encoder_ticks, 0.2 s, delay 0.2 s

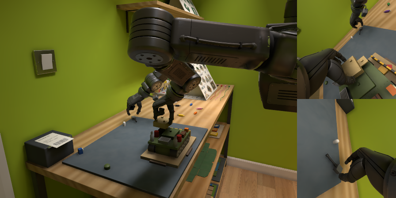R joints 99 11 -148 62 91 -10 19, 692 -123 46, 24 -25 -94, 72 69 0, 19, tips 12 17 104, 13 61 106, 6 36 62, -8 34 55, -18 34 49. L joints 103 33 -121 130 43 -72 108, 439 72 116, 1 0 -100, -100 7 -1, 31, tips 13 -10 104, 14 -69 106, 6 -38 53, -8 -34 48, -18 -35 43. Torso joints 764. Base. Camera 142 760 411, 44 -85 -27, -89 -46 -2
3171,2171,363,2759,3079,1932,2261,19,12,17,104,13,61,106,6,36,62,-8,34,55,-18,34,49,3215,2423,676,3532,2534,1231,3272,31,13,-10,104,14,-69,106,6,-38,53,-8,-34,48,-18,-35,43,764,0,0,2048

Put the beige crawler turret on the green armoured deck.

3169,2170,362,2756,3077,1933,2263,20,12,17,104,13,61,106,6,36,62,-8,34,55,-18,34,49,3244,2394,616,3600,2521,1185,3401,15,14,-27,102,15,-51,103,6,-38,53,-8,-35,47,-18,-35,43,766,0,0,2048
